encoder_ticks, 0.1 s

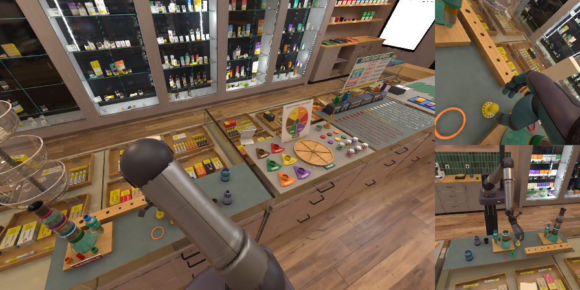R joints -34 50 -15 108 -42 -20 43, 529 216 91, 0 0 -100, 87 50 0, 38, tips 15 20 124, 24 73 125, 6 73 125, -10 40 66, -22 39 59. Torso joints 933. Base. Camera 19 121 866, 68 -31 -66, -41 -91 0
1665,2617,1873,3275,1571,1824,2532,38,15,20,124,24,73,125,6,73,125,-10,40,66,-22,39,59,933,0,0,2048

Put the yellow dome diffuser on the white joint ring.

1662,2621,1870,3274,1576,1820,2530,39,15,20,124,24,73,126,6,73,125,-10,40,67,-21,39,59,933,0,0,2048
